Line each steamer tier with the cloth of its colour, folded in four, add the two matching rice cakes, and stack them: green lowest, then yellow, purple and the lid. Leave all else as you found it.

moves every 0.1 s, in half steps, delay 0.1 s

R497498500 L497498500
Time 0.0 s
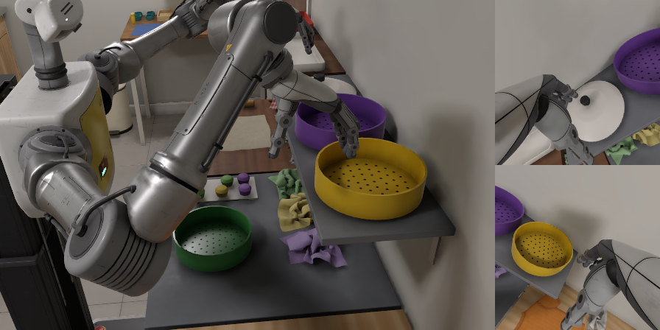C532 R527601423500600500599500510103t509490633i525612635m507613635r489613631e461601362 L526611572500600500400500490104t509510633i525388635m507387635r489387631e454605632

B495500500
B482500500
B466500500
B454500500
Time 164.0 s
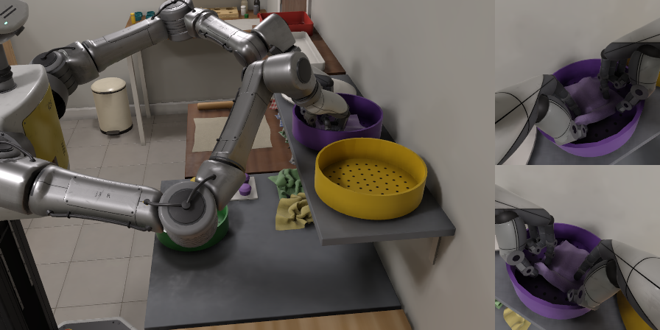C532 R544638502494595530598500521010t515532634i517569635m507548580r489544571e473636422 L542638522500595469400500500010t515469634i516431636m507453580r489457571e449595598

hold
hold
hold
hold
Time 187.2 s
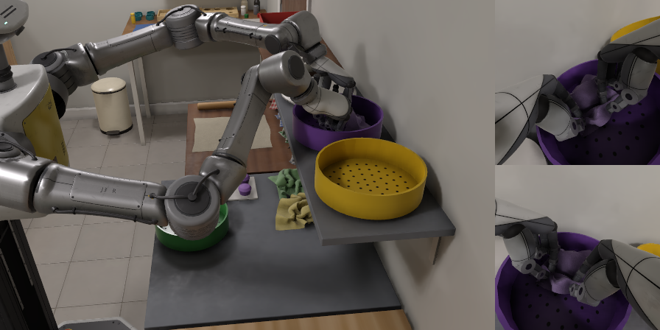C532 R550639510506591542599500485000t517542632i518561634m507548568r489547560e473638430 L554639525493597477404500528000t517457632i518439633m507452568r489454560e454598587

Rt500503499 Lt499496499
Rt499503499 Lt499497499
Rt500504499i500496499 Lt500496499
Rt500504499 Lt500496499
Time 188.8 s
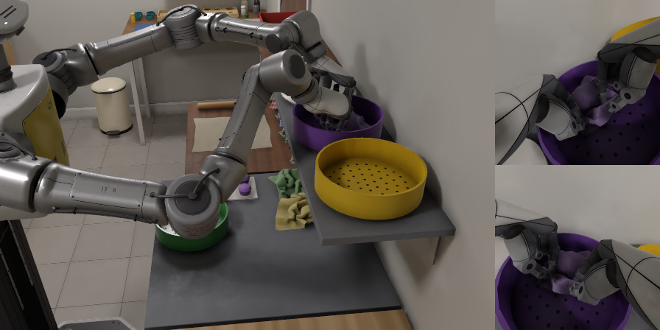C532 R550638510506591542599500485000t517542633i518559634m507548568r489547560e473637430 L554638525493597477404500528000t517457633i518441634m507452568r489454560e455598587

R497464497t501512496 L494464497t500490497i501509497
R497454497t501512496 L494456497t500490497
R497448497t501511496 L496448496t501490497
R497446497t501511496 L497444497t501490496i502510496
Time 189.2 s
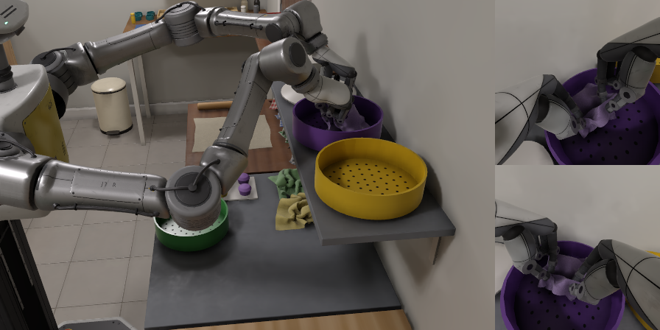C532 R550631509506591542599500485000t517542633i518559634m507548568r489547560e474633431 L554631525493597477404500528000t517457633i518440634m507452568r489454560e454595585

R499444496t501511496 L497446497t501490496e504476469
R499444496t501511496 L497446497t501490496e503474468
R500444494t501511496 L497444497t501490497
R499454496t501511496 L494452497t500490497
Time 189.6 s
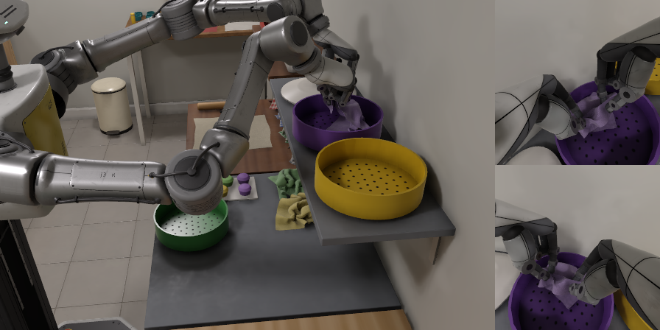C532 R551620509506591542599500485000t517542633i518559634m507548568r489547560e475626433 L554620524493597477404500528000t517456633i518441634m507452568r489454560e454590581

R497474497t501511496 Lt500490497
Rt501511496 L497492500t500490496
Rt501511496 Lt500490496
Rt501511496 Lt500490496
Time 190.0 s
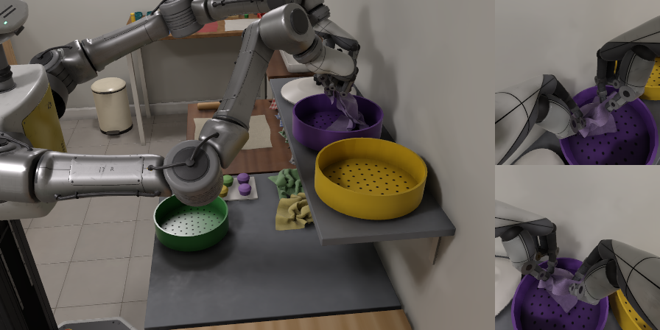C532 R551615508506591542599500485000t517542633i518559634m507548568r489547560e475621434 L554615524493597477404500528000t518456633i518440634m507452568r489454560e454587579

Rt501511496 Lt500490496
Rt501511496 Lt500490496
R496488498499498496500t501511496 L494488500499500496500t500490496
R497468500496496490500t501511496 L492468500496496490500t500490496
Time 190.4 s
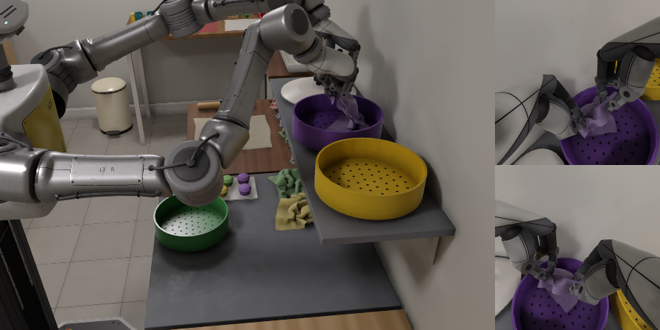C532 R551615508507591542599500485000t517542633i518559634m507548568r489547560e475621434 L554615524494597477404500528000t518456633i518440634m507452568r489454560e454587579

R497450500494494484500t501511496e500472500 L490450501494494484500t500490497
R494442500494492481500t501511496e499468493 L489444502494492481500t500490497
R494440497494492481500t501511496 L490442501494492481500t500490497
R496442496494492481500t501511496 L490442498494492481500t500490496
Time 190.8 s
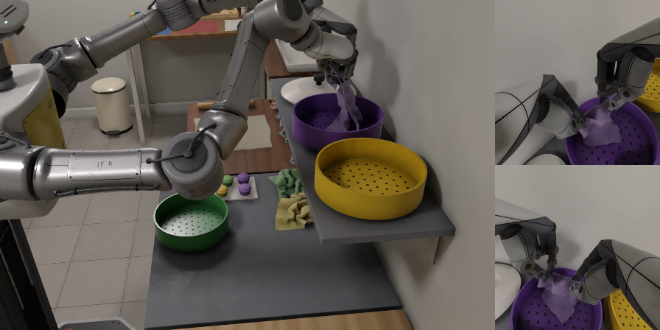C532 R551605508515591538599488491000t517542633i518559634m507548568r489547560e475617433 L554605524506596473403512523000t518456633i518440634m507452568r489454560e451584585

R496440496495492480500t501511496 L490440498494492481500t500490496e484480518
R492436494497490479500t501511496 L487438498495490480500t500490496
R488430492500490479500t501511496 L482432498497490479500t500490496
R482430492500488479500t501511496 L475428493498490477500t500490496
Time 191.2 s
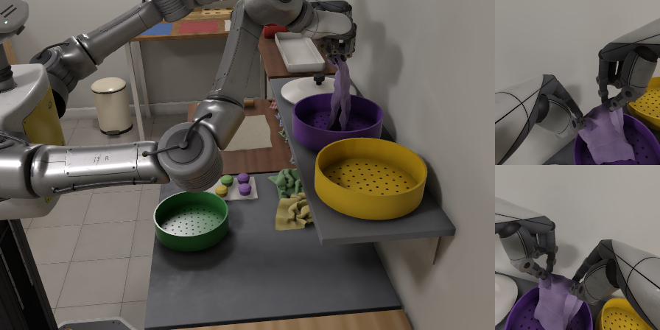C532 R551592507526590536596473498000t517542633i518559634m507548568r489547560e474611432 L553593524521593471405526516000t518456633i518440634m507452568r489454560e446579590

R479432492498488477500t501511496 L471432491498490477500t500490496
R479440492500490476500t501511496 L471442491498488477500t500490496
R475450493500490479500t501511496 L465452491500488479500t500490497e481482515
R468460491501490483500t501511496 L459460491500490482500t500490497
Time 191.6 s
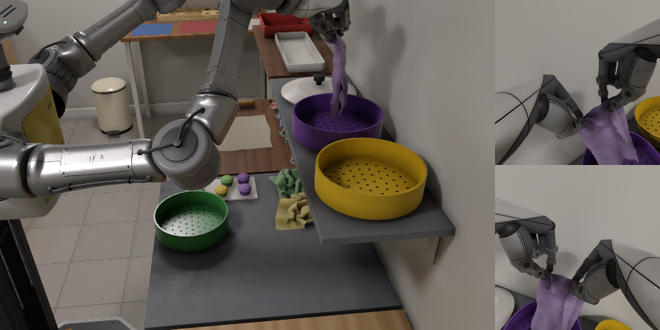C532 R548579506537585538591458505000t517542633i518559634m507548568r489547560e474608428 L548579523538588472410542508000t518456633i518440634m507452568r489454560e441574595

R458464489502490485500t501511496 L450464489499492484500t500490497
R450470489501490486500t501511496 L442470490501492486500t500490496
R444476489501490486500t501511496 L437476490502492487500t500490496
R442484490501490486500t501511496e496512469 L435482488502490487500t500490496
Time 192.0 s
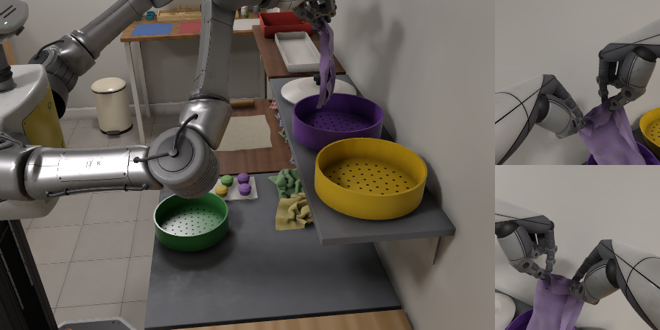C532 R539572504544580541585448511000t517543633i518559634m507548568r489547560e473608423 L538572521550583475415552502000t518456633i518440634m507452568r489454560e436571600

R444490491501492489500t501511496e496512471 L440490490501492489500t500490496
R447496492t501511496e497510479 L444498491t500490496
R449504495500498500500t501511496e498510486 L449506495t500490496
R451510496t501511496e498512486 L451510496t500490496
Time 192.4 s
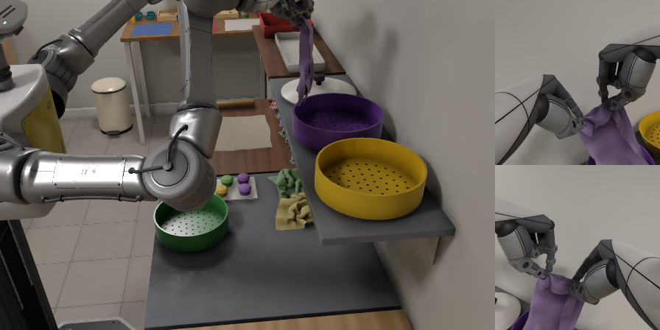C532 R528570502547577544580442515000t517543633i518559634m507548568r489547560e472611416 L526570519557579478419558499000t518456633i518440634m507452568r489454560e432570604

R451516496t501511496e498514486 L451516496t500490496
R452520495t501511496 L452520495t500490497
R461518495t501511496 L461520495t500490497
R478510496t501511496 L479512498t500490497
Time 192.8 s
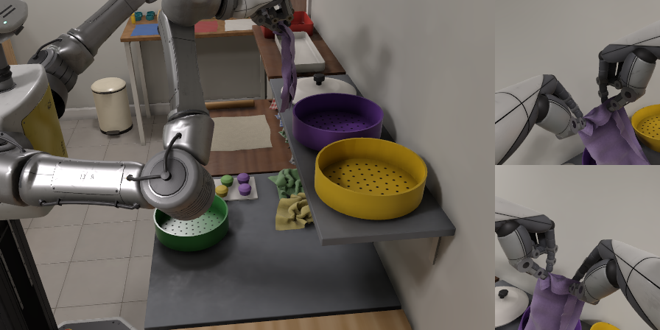C532 R518574502547577544580442515000t517543633i518559634m507548568r489547560e472613413 L516574518557579478419558499000t518456633i518440634m507452568r489454560e429570608

Rt501511496 Lt500490496
Rt501511496 Lt500490496
Rt501511496 Lt500490496
Rt501511496 Lt500490496
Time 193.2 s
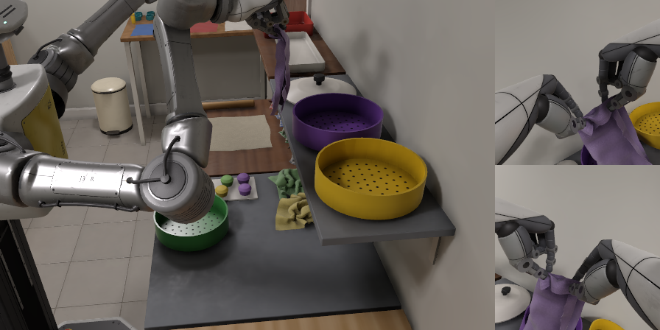C532 R517575502547577544581443515000t517543633i518559634m507548568r489547560e472614412 L515576518556580478418557499000t518456633i518440634m507452568r489454560e428570609

Rt501511496 Lt500490496
R494496500t501511496 L496496498t500490496e499496496
Rt501511496 Lt500490496
Rt501511496 Lt500490496
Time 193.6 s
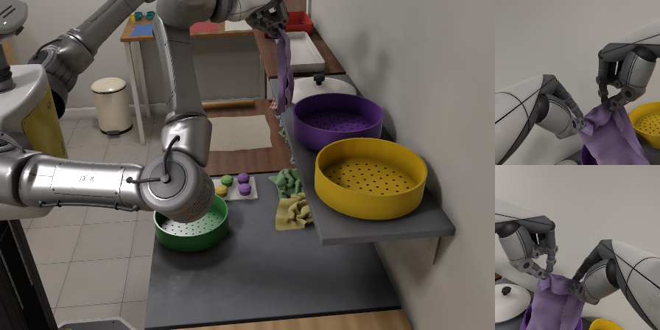C532 R517575502546577544581443515000t517543633i518559634m507548568r489547560e472614412 L515575518556580478418557499000t518456633i518440634m507452568r489454560e428570609

Rt501511496 Lt500490497
Rt501511496 Lt500490497
Rt501511496 Lt500490497
Rt501511496 Lt500490496
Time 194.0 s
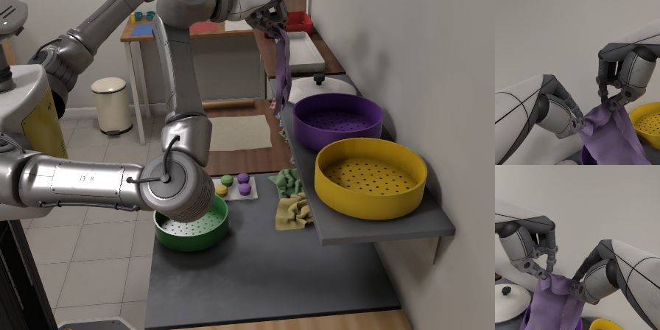C532 R517575502546577544581443515000t517543633i518559634m507548568r489547560e472614413 L515575518556580478418557499000t518456633i518440634m507452568r489454560e428569608

Rt501511496 Lt500490496
Rt501511496 Lt500490496
Rt501511496 Lt500490496
Rt501511496 Lt500490496
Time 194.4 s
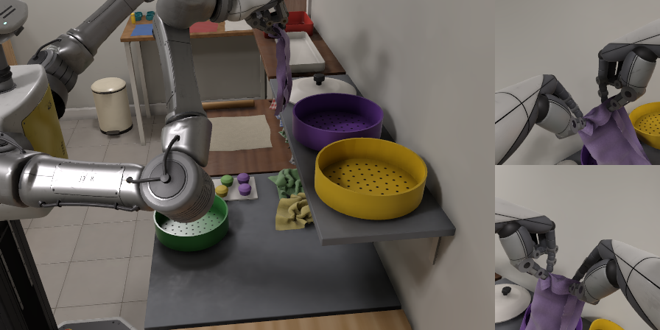C532 R517575502546577544581443515000t517543633i518559634m507548568r489547560e472614413 L515575518556580478418557499000t518456633i518440634m507452568r489454560e428569608

Rt501511496 Lt500490496
Rt501511496 Lt500490496
Rt501511496 Lt500490497
Rt501511496 Lt500490497
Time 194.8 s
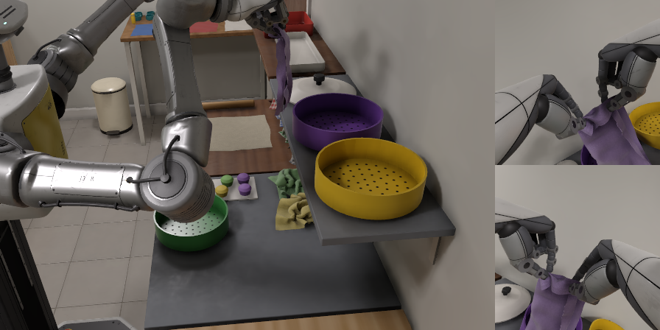C532 R517575502546577544581443515000t517543633i518559634m507548568r489547560e472614413 L515575518556580478418557499000t518456633i518440634m507452568r489454560e428569608

Rt501511496 Lt500490497
Rt501511496 Lt500490496
Rt501511496 Lt500490496
Rt501511496 Lt500490496
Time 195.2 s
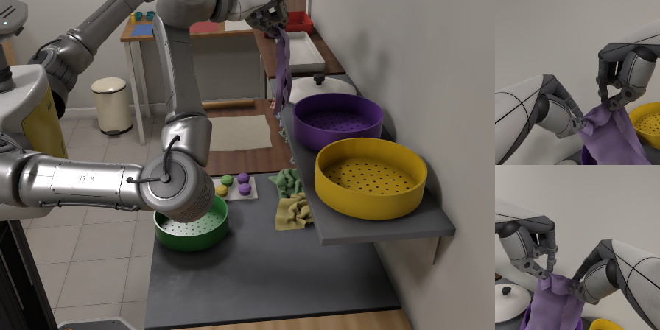C532 R517575502546577544581443515000t517543633i518559634m507548568r489547560e472614413 L515575518556580478418557499000t518456633i518440634m507452568r489454560e428569608

Rt501511496 Lt500490496
Rt501511496 Lt500490496
Rt501511496 Lt500490496
Rt501511496 Lt500490496
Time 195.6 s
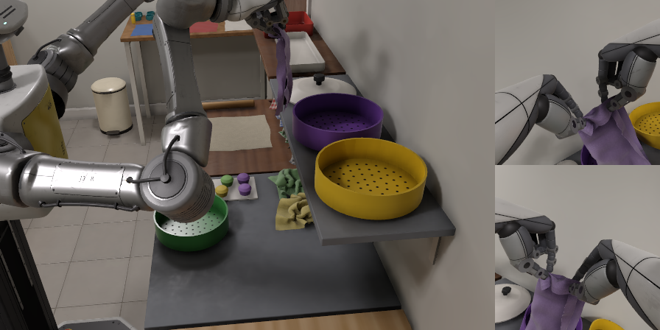C532 R517575502546577544581443515000t517543633i518559634m507548568r489547560e472614413 L515575518556580478418557499000t518456633i518440634m507452568r489454560e428569608

Rt501511496 Lt500490496
Rt501511496 Lt500490497
Rt501511496 Lt500490497
Rt501511496 Lt500490497
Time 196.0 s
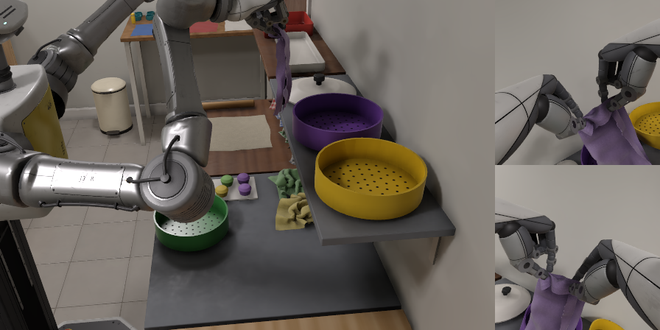C532 R517575502546577544581443515000t517543633i518559634m507548568r489547560e472614413 L515575518556580478418557499000t518456633i518440634m507452568r489454560e428569608

Rt501511496 Lt500490496
R489510499500500503500t501511496 L489508499500500503500t500490496
R479524500498500504500t501511496 L479522500500500506500t500490496
R477532502498500507500t501511496 L476532500498500507500t500490496
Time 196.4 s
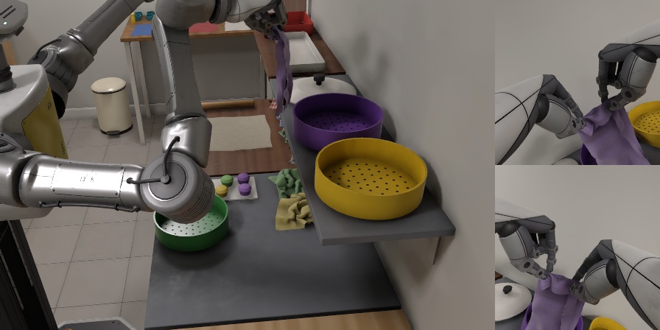C532 R516577502545578544581444515000t517543633i518559634m507548568r489547560e472614412 L514577518555580478417556499000t518456633i518440634m507452568r489454560e428569609

R480532502497500508500t501511496 L480534502500500508500t500490496
R486532502497500508500t501511496 L487534501500500508500t500490496
R493534501497502508500t501511496 L493534501500500508500t500490496
R501536501498502507500t501511496 L501534501500500508500t500490496
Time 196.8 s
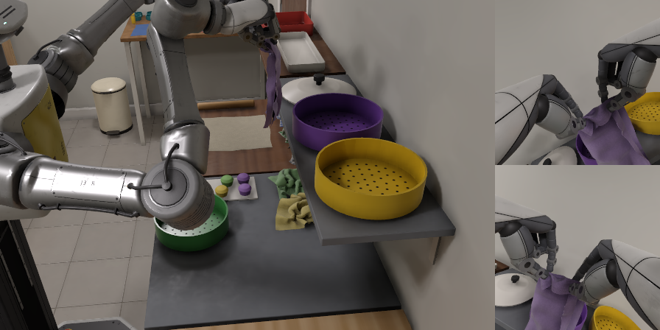C532 R512584502541581542584449516000t517543633i518559634m507548568r489547560e472617412 L511584519551583477414552498000t518456633i518440634m507452568r489454560e427571611

R507536505498500507500t501511496 L508536503500500508500t500490497
R514534504500500508500t501511496 L514534504500500508500t500490497e511512498
R520532504500500508500t501511496 L520532504500500506500t500490497e513510496
R525524504500500506500t501511496 L524526503500500506500t500490496
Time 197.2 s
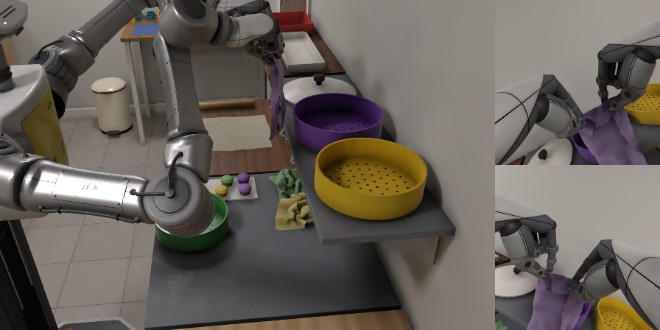C532 R515592503537583541587454516000t517543633i518559634m507548568r489547560e472622412 L513592519546586477411546498000t518456633i518440634m507452568r489454560e429574611

R530518503500500503500t501511496 L528520504t500490496
R534514505500500503500t501511496 L534514505500500503500t500490496
R538514503500500503500t501511496 L539512505500500503500t500490496
R541512503t501511496 L542512505500500503500t500490496
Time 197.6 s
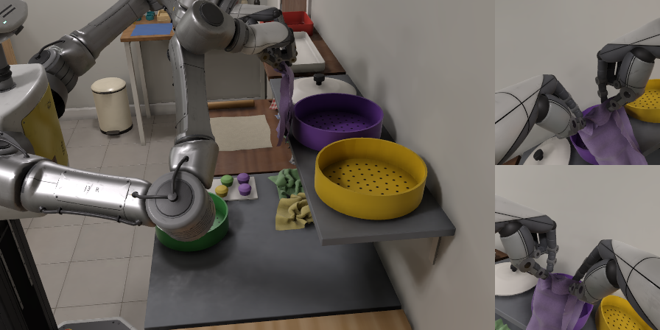C532 R522596504534585541589457516000t517543633i518559634m507548568r489547560e472624413 L520596520543587477410544498000t518456633i518440634m507452568r489454560e432576610

R544514504500500503500t501511496 L542514505499500501500t500490496
R542516505t501511496 L542516505t500490496
R542520505t501511496 L542520505t500490496
R544524504t501511496 L545524505t500490497e522518483
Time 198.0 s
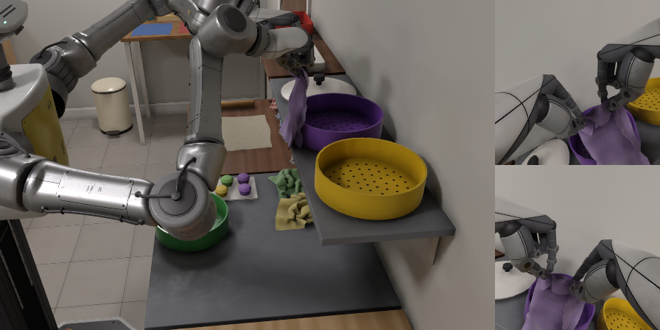C532 R531600505532585541590459516000t517542633i518559634m507548568r489547560e472625415 L530600521541588476409542498000t518456633i518440634m507452568r489454560e436579608

R547526504t501511496e501512507 L547526504500500500500t500490497
R545526502t501511496 L544526504t500490497
R542526502t501511496 L541526503t500490496
R539528505t501511496 L539528505t500490496
